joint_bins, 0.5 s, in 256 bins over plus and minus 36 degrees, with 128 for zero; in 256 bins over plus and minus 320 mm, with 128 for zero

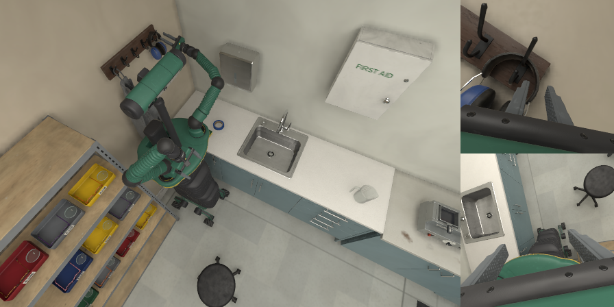R joints 86 42 143 84 -31 111 -133, 320 -178 1651, 21 19 -96, -1 -98 -20, 110. L joints 69 57 -91 84 -61 34 133, -393 589 1728, -94 -10 32, 2 94 35, 30. Torso joints 938. Base. Camera 729 -506 2669, -23 42 -88, 89 45 -2

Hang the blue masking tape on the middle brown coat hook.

128 128 129 128 128 128 128 255 48 117 111 194 116 115 115 70 128 128 128 128
